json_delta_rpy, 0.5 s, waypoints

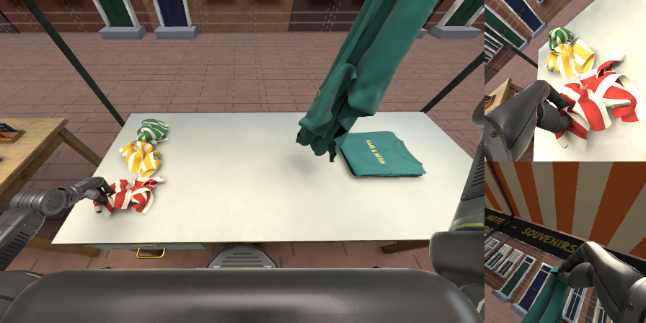R 462 -282 1681, 79 55 -26, 22 15 96, 0, tips 14 40 125, 21 52 126, 4 54 127, -13 47 122, -27 49 109. L 333 530 863, 0 0 -100, -99 -14 0, 5, tips 13 -31 125, 21 -49 125, 6 -51 127, -13 -48 122, -28 -88 110. Base. Head 0 54. Camera 64 1 1464, 59 0 -81, 0 -100 0

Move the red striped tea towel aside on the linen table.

{"right": {"position": {"x": -0.6, "y": 0.7, "z": -0.6}, "rotation": {"roll": -0.2, "pitch": -0.1, "yaw": 0.4}, "thumb": {"thumb_x": 5.4, "thumb_y": 34.4, "thumb_z": -16.6}, "index": {"index_x": -2.3, "index_y": -20.7, "index_z": -8.8}, "middle": {"middle_x": 0.9, "middle_y": -11.7, "middle_z": -6.2}, "ring": {"ring_x": 0.0, "ring_y": -0.1, "ring_z": 0.0}, "little": {"little_x": -0.1, "little_y": -0.1, "little_z": 0.0}}, "left": {"position": {"x": 0.2, "y": 0.3, "z": 0.3}, "grip": 0.74, "thumb": {"thumb_x": 1.8, "thumb_y": 27.0, "thumb_z": -0.7}, "index": {"index_x": -0.2, "index_y": -39.8, "index_z": 0.1}, "middle": {"middle_x": -1.8, "middle_y": -38.4, "middle_z": -1.6}, "ring": {"ring_x": 0.4, "ring_y": -41.6, "ring_z": -0.7}, "little": {"little_x": 0.5, "little_y": -4.0, "little_z": -1.3}}, "base": {"forward": 0.0, "left": -0.4, "turn_left": 0.0}}
